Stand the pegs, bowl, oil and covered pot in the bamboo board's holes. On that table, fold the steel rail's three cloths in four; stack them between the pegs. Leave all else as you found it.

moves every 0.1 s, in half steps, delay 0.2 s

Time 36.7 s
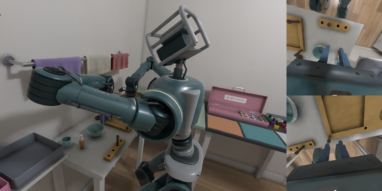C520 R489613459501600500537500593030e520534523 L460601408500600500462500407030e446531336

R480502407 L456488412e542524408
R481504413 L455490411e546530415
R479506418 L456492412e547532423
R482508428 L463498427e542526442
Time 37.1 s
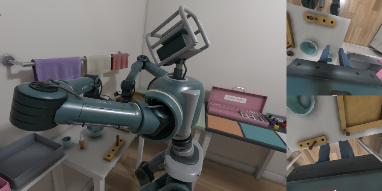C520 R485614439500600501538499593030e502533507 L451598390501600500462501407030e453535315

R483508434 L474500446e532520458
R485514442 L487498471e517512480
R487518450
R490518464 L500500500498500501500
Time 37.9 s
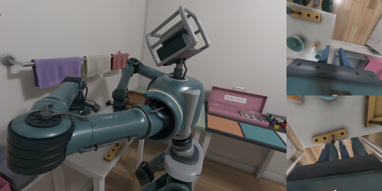C520 R479619415500600501537499593030e489537484 L443597373500600500462500407030e463541301

R500500500
R500502500
R500510500
R500518500
R500530500
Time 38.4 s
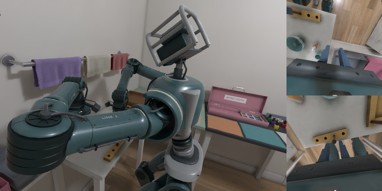C520 R479619414500600500537500593030e488537484 L443597373500600500462500407030e463541301

R500540500
R498544501500502500500
R499542498e494518492
R500536500498500501500e495516491
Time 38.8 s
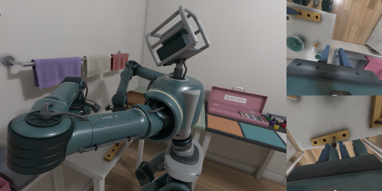C520 R479626414500600500537500593030e487541483 L443597373500600500462500407030e463541301

R500526500e497510495
R500512500e498510496
R500504500e499506498
hold
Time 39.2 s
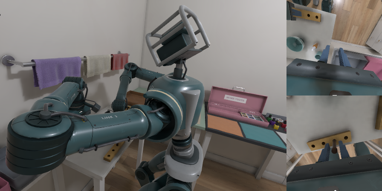C520 R478633414500600500538500593030e486544481 L443597373500600500462500407030e463541301

hold
R500500500500500500494
hold
R500500500500500500494
R500500500500500500494
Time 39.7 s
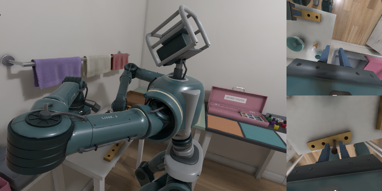C520 R479633414500600500538500593026e486545482 L443597373500600500462500407030e463541301

R500498500500500500494
R500500500500500500494
R500500500500500500494
hold
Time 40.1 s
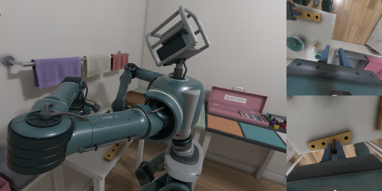C520 R479633414500600500538500593015e486545482 L443597373500600500462500407030e463541301

R500500500500500500495
R500500500500500500504
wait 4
R500492500
R500484500
R500474500
R500468500
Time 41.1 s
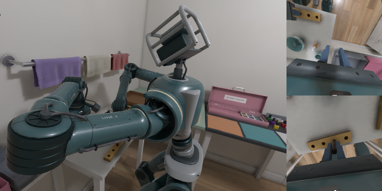C520 R479633414500600500538501593015e486545482 L443597373500600500462500407030e463541301

R501462502502500499500
R501458506
R504448520
R508442541
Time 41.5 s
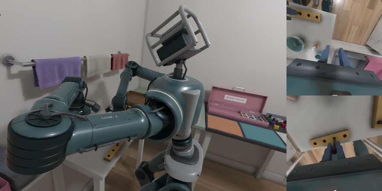C520 R479626414500600500538500593015e487541483 L443597373500600500462500407030e463541301

R512440561
R514446574e547464572
R518462581e553470574
R521480582
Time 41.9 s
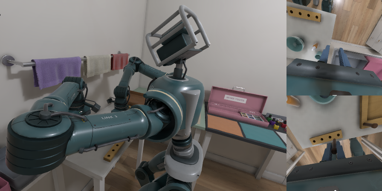C520 R480615422500600500538500593015e493534492 L443597373500600500462500407030e463541301

R523494587
R524500593
R525500600
R528500600e590508577
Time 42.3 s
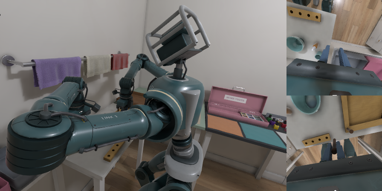C520 R484609439500600500538500593015e504531508 L443597373501600500462500407030e463541301

R529500598e595510569
R531500592e598516561
R530504583e592522551
R529508577e589522539
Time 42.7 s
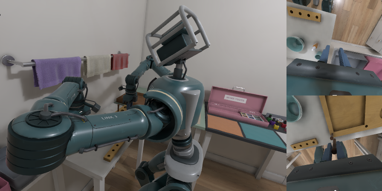C520 R490609461500600500538500593015e523533525 L443597373501600500462500407030e463541301

R528514571e582526531
R527522569500500500500e581530525
R527532565
R526540563
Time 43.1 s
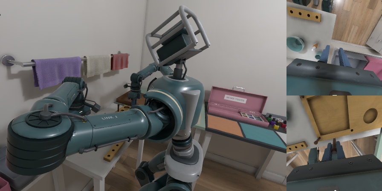C520 R497611477500600500538500593015e543538534 L443597373501600500462500407030e463541301

R525544559
R523546556
R521540543
R513530529
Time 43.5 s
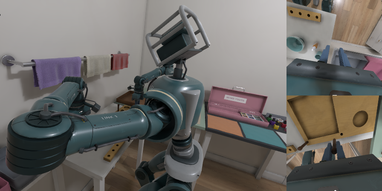C520 R502619491500600500538500593015e559546538 L443597373501600500462500407030e463541301

R506516515e516518501
hold
hold
hold
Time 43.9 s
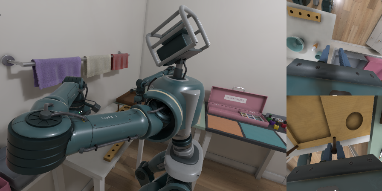C520 R505625498500600500538500593015e566551538 L443597373501600500462500407030e463541301

hold
R499506498
R498514496
R498516496
R500514500
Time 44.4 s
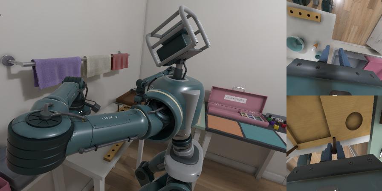C520 R505626498500600500538500593015e566551538 L443597373500600500462500407030e463541301

R500512500
R500510500
hold
hold
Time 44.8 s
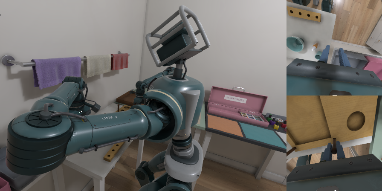C520 R505629497500600500538500593015e565552538 L443597373500600500462500407030e463541301

hold
R500502500
R500504500
R500512500
R500516500
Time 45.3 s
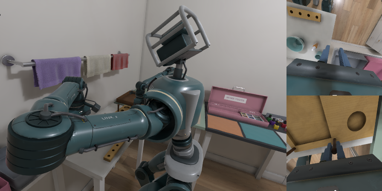C520 R505630497500600500538500593015e564552538 L443597373500600500462500407030e463541301

R500520500
R498518501
R500512500
hold
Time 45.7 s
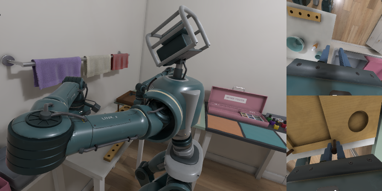C520 R505633497500600500538500593015e563553538 L443597373500600500462500407030e463541301

hold
R500506500499500498540
R500504500499500498540
R500502500500500500540
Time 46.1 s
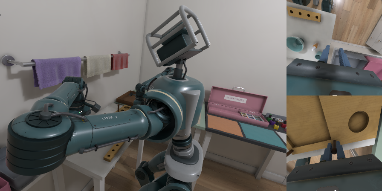C520 R505633497500600501538499593015e563553538 L443597373500600500462500407030e463541301

R502494499500500500540
R502484499498500501540
R500472500498500501540
R500458500500500500540
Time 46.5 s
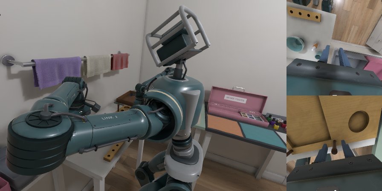C520 R505633497501600500538500593049e563553538 L443597373500600500462500407030e463541301

R500450500500500500540
R499452498500500500538
R494456494
R471460475e454470499
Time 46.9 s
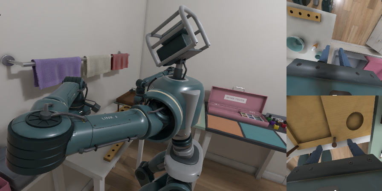C520 R505624497500600500538500593085e566552538 L443597373500600500462500407030e463541301

R447464456
R431474442
R427484435
R426494433
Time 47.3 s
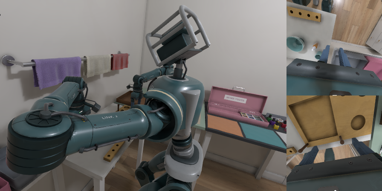C520 R498616491500600500538500593110e558546538 L443597373500600500462500407030e463541301

R425498431e390478463
R424500429e395482456
R423502427e397490446
R423504427e404498442
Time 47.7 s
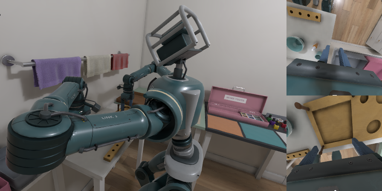C520 R482615476500600500538500593110e533541532 L443597373500600500462500407030e463541301

R423504427e414500439
R423504427
R427504430
R434504435
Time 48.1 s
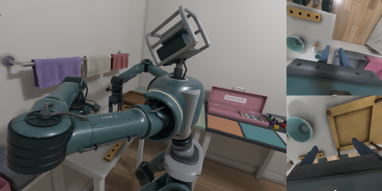C520 R465615461501600500538500593110e512540520 L443597373500600500462500407030e463541301

R440504441
R449506450
R455510458
R463518463
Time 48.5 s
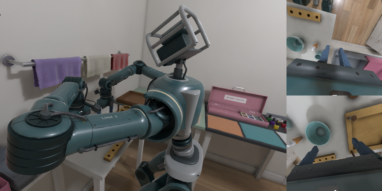C520 R452616448501600500538500593110e499542506 L443597373500600500462500407030e463541301

R467528468
R472540472
R477546478
R483542484
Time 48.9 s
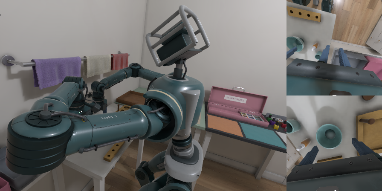C520 R444621440500600500538500593110e492546496 L443597373500600500462500407030e463541301

R490530489
R494516494
R497506499500500500500
hold
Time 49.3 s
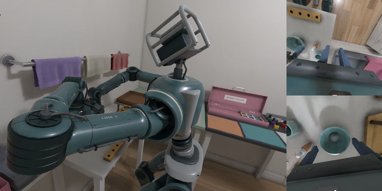C520 R441629437500600500538500593110e489552491 L443597373500600500462500407030e463541301

hold
R501502502
R502504504
R502510504
R501512502
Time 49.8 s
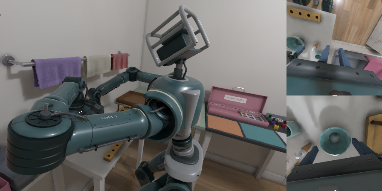C520 R441629437500600500538500593110e489552491 L443597373500600500462500407030e463541301

R500514500e497502495
R500512500
R500508500
hold
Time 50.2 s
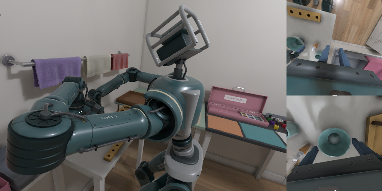C520 R441632437500600500538500593110e489553491 L443597373500600500462500407030e463541301

hold
hold
R500510500
R499518498
R499520498
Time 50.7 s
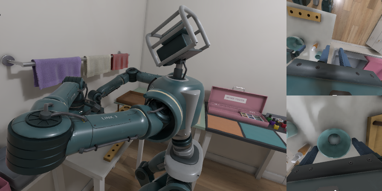C520 R441633437500600500538500593110e489553491 L443597373500600500462500407030e463541301

R500516500
R500510500
R500504500
hold
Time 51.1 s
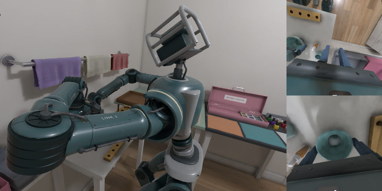C520 R441636437500600500538500593110e488555490 L443597373500600500462500407030e463541301

hold
R500500500500500500495
hold
hold
R500500500500500500495
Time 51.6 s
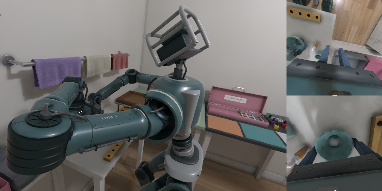C520 R441637437500600500538500593109e488556490 L443597373500600500462500407030e463541301

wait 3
R500500500500500500495
hold
hold
R500490500
R500478500
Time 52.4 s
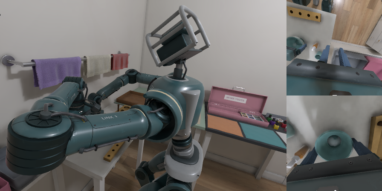C520 R441637437500600500538500593103e488556490 L443597373500600500462500407030e463541301

R500462500
R500452500
R501444502
R506442503
